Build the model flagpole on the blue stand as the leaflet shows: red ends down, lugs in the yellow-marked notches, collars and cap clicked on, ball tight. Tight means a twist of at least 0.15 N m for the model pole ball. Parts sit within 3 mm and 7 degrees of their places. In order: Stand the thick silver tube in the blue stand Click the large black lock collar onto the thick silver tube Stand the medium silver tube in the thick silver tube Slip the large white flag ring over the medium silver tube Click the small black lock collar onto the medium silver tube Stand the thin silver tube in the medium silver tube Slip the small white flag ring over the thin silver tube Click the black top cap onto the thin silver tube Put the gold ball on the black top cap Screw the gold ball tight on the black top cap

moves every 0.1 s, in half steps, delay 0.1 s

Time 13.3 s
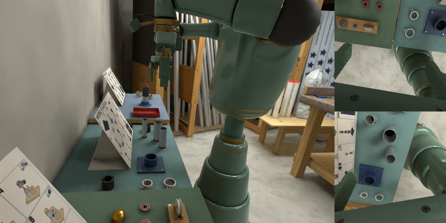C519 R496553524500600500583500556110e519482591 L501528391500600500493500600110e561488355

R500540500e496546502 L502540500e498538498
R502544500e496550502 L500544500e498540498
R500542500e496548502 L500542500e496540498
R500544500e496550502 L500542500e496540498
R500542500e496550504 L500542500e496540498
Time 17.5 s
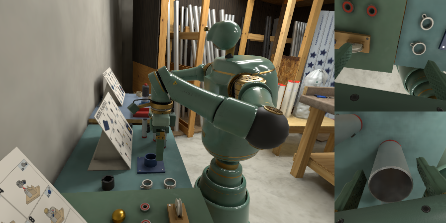C519 R496624524500600500583500556077e511556593 L501582391500600500493500600110e559540350

R502500500500500500460
R502500500500500500460
R500500500500500500460
R500500500500500502490
R500490500500500502490
R502476500500500500490
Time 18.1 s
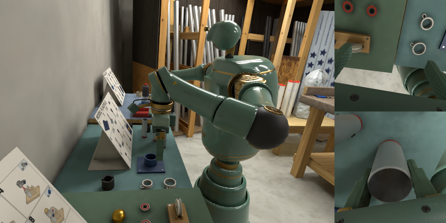C519 R496624524500600500583500556051e511556593 L501582391500600500493500600110e559540350

R492456492
R479440477
R462440454
R441452433
R432468417
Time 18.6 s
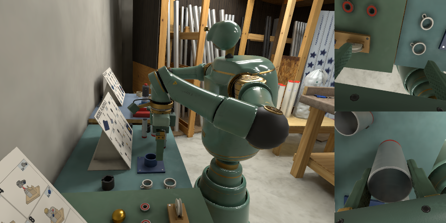C519 R491613519500600500583500556051e507551589 L501582391500600500493500600110e559540350

R430480409
R440486403
R457488396
R481488389
R507488386
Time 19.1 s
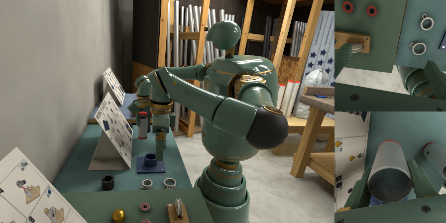C519 R475607495501600500583499556051e495548564 L501582391500600500493500600110e559540350

R531488389
R549490396
R554492406
R552496418
R541502436
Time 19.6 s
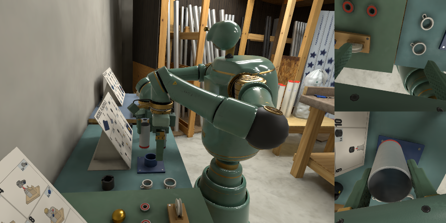C519 R483605466500600500583500556051e494548538 L501582391500600500493500600110e559540350

R528508459
R515508477
hold
hold
hold
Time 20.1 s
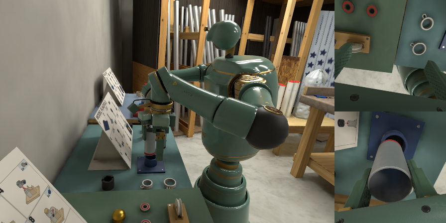C519 R489606456500600500583500556051e496549528 L501582391500600500493500600110e559541350

hold
R508510504
R514520509
R512524509502500500500
R506522506
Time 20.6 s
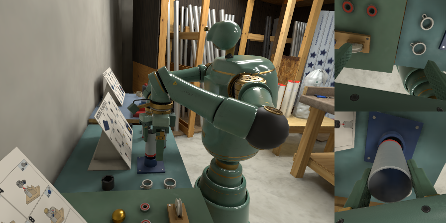C519 R491609457500600500583500556051e496551529 L501582391500600500493500600110e559541350

R504520502
R502516500
R502508500
R500502500
hold
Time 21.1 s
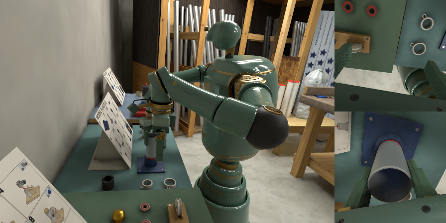C519 R492613457500600501583499556051e496554529 L501582391500600500493500600110e559541350

hold
hold
hold
R502498502
R502496502
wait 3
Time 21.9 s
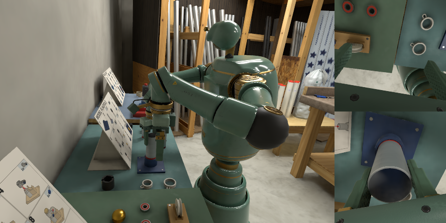C519 R492613457500600501583500556051e496554529 L501582391500600500493500600110e559541350

R502512500
R502526500
R502532500
R502530500
R502524500
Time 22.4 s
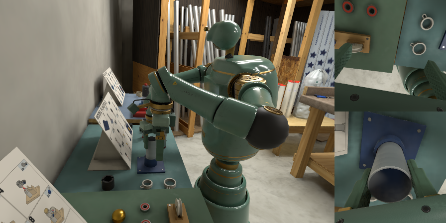C519 R492619457500600501583499556051e497556529 L501582391500600500493500600110e559541350

R500518500
hold
R502502502
hold
hold
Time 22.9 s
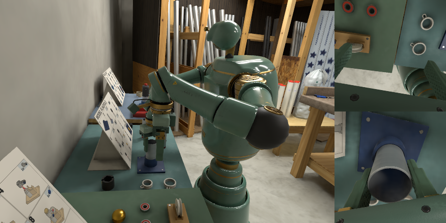C519 R492622457500600500583500556051e498559529 L501582391500600500493500600110e559540350

R500502500500500500534
hold
hold
hold
R502496500
R502482500
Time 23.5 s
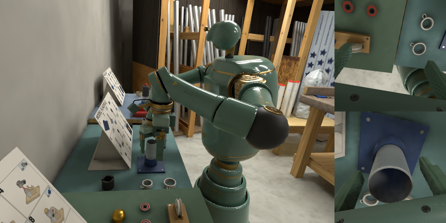C519 R492622457500600500583500556085e498559529 L501582391500600500493500600110e559541350

R502462502
R500436504500498500500
R501416512500492500500
R504422546502472500500
R508440584502450500500
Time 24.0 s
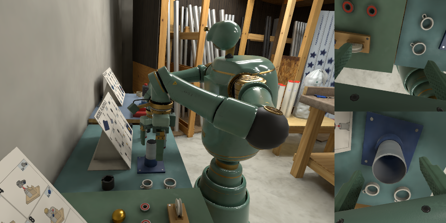C519 R492610458499600500582500558085e495551530 L501582391500600500493500600110e559541350

R509466611500436498500
R508486623500426498500
R508500625502424498500
R504506622502424498500
R498508624502424498500
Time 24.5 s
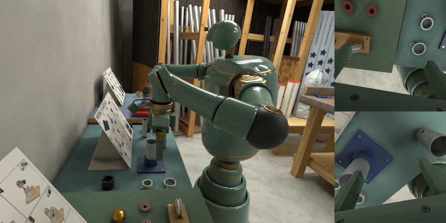C519 R494601486499600500537501593085e494541558 L501582391500600500493500600110e559541350

R490508624502424498500
R483506619502424498500
R475506619500426498500
R467506617500444498500
R459506614500462500500
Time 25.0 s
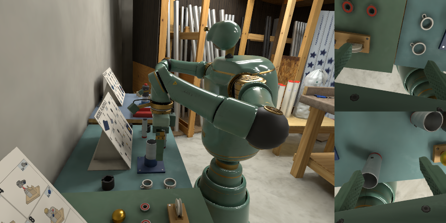C519 R490603518499600500468500595085e505535588 L501582391500600500493500600110e559541350

R455512608502480500500
R455524604
R460544590
R466562579
R477576555
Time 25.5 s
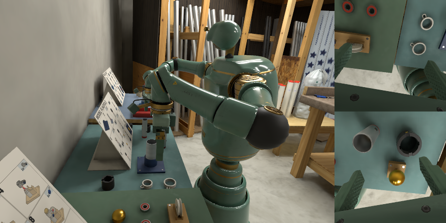C519 R479609546500600500451500587085e518536604 L501582391500600500493500600110e559540350

R487580531
R493566512
R498546504
R500522500
hold
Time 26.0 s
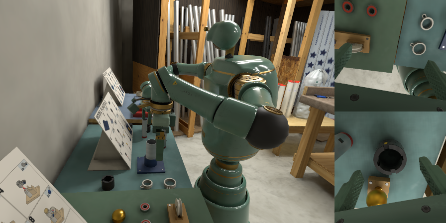C519 R475626554500600500451500587085e519543604 L501582391500600500493500600110e559541350

hold
R502516500498500500500
R504534500
R504550500500500500500
R502556500
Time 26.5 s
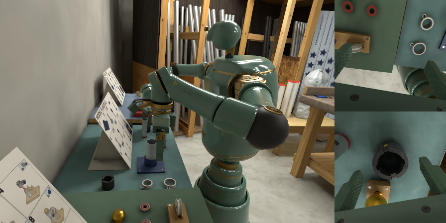C519 R475631554500600500451500587085e519546604 L501582391500600500493500600110e559541350

R500548500
R500534500
R502518500
hold
hold
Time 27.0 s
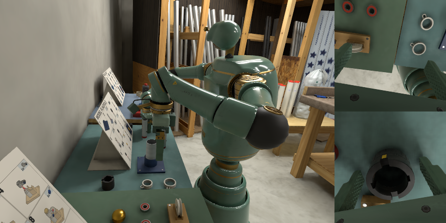C519 R475642554500600500451500587085e517551602 L501582391500600500493500600110e559541350

R500498500
R500498500500500500460
R500498500500500500460
R500498500500500500460
R500500500500500500490
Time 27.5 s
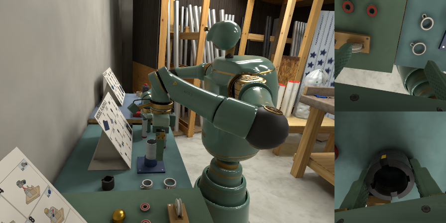C519 R475642554500600500451500587058e517551602 L501582391500600500493500600110e559541350

R500496500500500500490
R502482500500500500490
R502462500
R502436498500496500500e505462512
R502412496500490500500
R503392488500480498500
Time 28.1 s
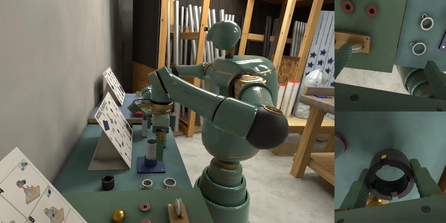C519 R476632554499600500449500586058e518547603 L501582391500600500493500600110e559540350

R503384480500472498500
R506386466500466498500
R510390452500462498500
R513410429500462500500
R516432407500462500500
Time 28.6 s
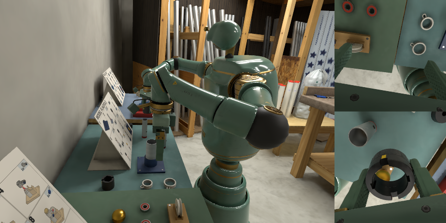C519 R477606547500600500430500571058e519533604 L501582391500600500493500600110e559540350

R519464393502462498500
R519484383500462500500e440478419
R519498381498462500500e442488411
R521502383498464500500
R521504381498462500500
